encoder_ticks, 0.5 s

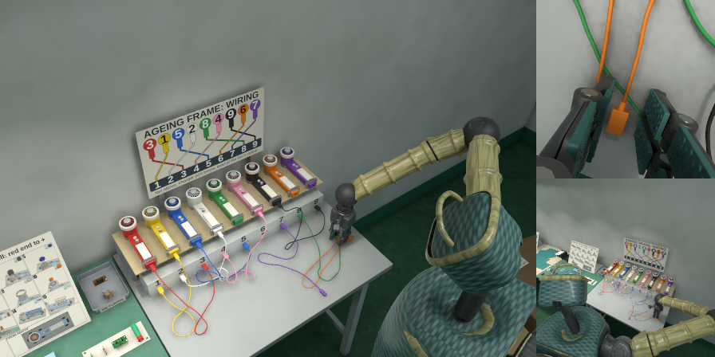R joints 120 61 32 119 88 56 -39, 596 -383 25, 0 0 -100, 100 1 0, 30. Torso joints 669. Camera -10 711 1464, 49 -54 -68, -73 -68 2
3417,2745,2410,3401,3047,2690,1601,30,669

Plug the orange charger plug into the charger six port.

3413,2743,2409,3402,3043,2686,1605,0,669
